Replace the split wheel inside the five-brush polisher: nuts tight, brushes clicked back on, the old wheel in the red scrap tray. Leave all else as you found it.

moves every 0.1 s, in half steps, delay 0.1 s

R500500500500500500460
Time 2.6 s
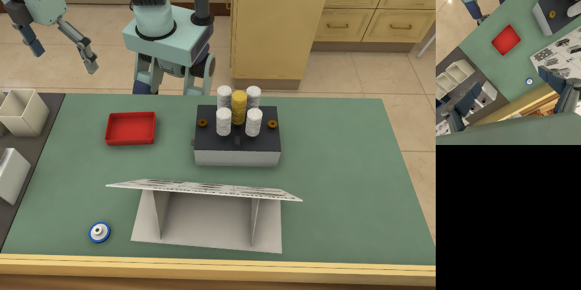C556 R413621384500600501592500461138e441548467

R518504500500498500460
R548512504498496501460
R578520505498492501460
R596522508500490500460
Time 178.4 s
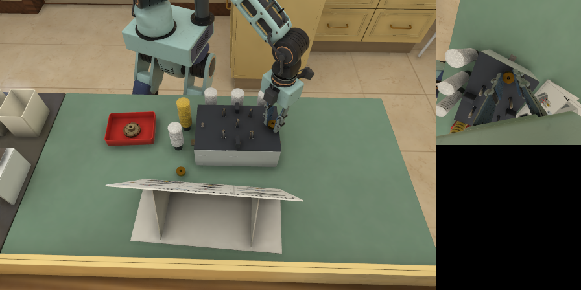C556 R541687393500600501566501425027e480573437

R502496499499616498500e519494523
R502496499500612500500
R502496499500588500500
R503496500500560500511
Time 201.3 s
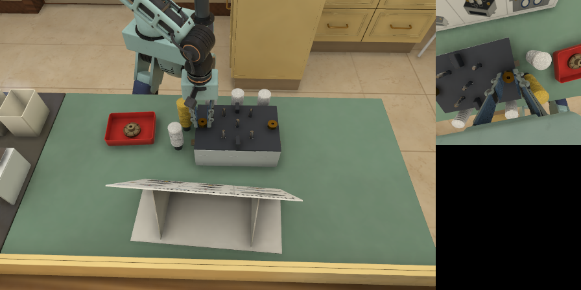C556 R488686394500600500400500504027e420572430

R500498500499614498500e533470524
R500498500499616498500
R500498500499614498500
R500498500499614498500
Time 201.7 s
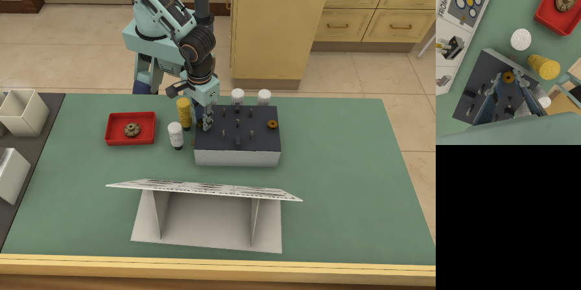C556 R488686394500600501439499579027e428566434

R500498500497616500500
R501498502498616501500
R501498502498616501500
R501498502497616500500
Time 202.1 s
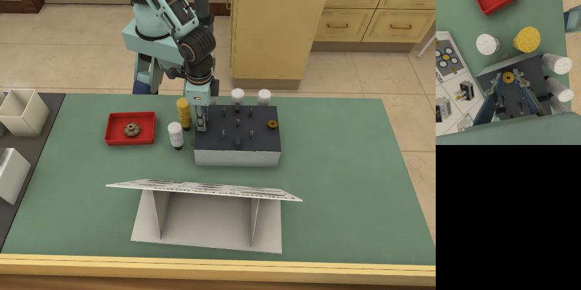C556 R488687394500600501522499598027e436561439

R501498502497616500500
R501498502500614500500
R501498502500616500500
R501496502500614500500
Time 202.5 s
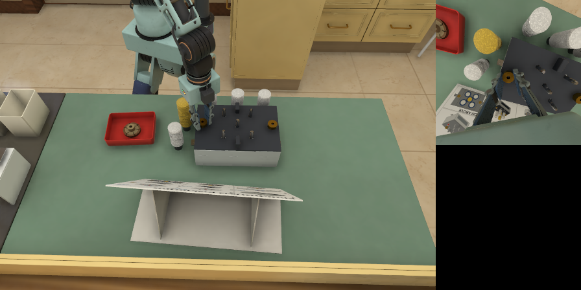C556 R487687394500600500590500544027e444558444

R501496502500616500500e522494513
R501496502500614500500
R501496502500614500500
R503496503499616498500
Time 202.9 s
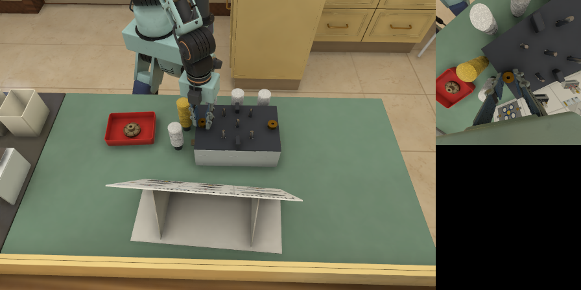C556 R487687394500600500591500459027e449557447

R503496503499616498500
R504496502499614498500
R504496502499614498500
R504496502499616498500
